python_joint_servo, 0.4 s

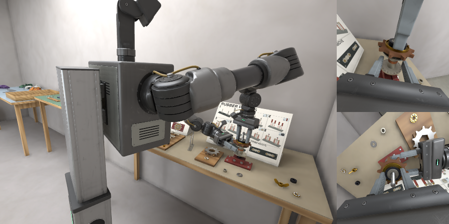R joints 107 19 -119 85 -68 18 157, 588 -197 144, 0 0 -100, 3 100 0, 41. L joints 70 1 -117 54 20 32 -98, 589 -180 86, 0 -98 -18, -100 0 0, 50. Torso joints 774. Base. Camera -195 -588 488, 58 77 -27, 80 -59 5
right.servo_j([1.861, 0.336, -2.075, 1.482, -1.188, 0.308, 2.738])
right.gripper.move(0.041)
left.servo_j([1.225, 0.018, -2.033, 0.951, 0.347, 0.552, -1.718])
left.gripper.move(0.050)
torso.move(0.774)
base.move(0.000, 0.000, 0.000)

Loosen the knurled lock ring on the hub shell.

right.servo_j([1.862, 0.335, -2.075, 1.482, -1.190, 0.309, 2.738])
right.gripper.move(0.031)
left.servo_j([1.207, -0.029, -2.023, 0.887, 0.338, 0.565, -1.715])
left.gripper.move(0.012)
base.move(0.000, 0.000, -0.001)
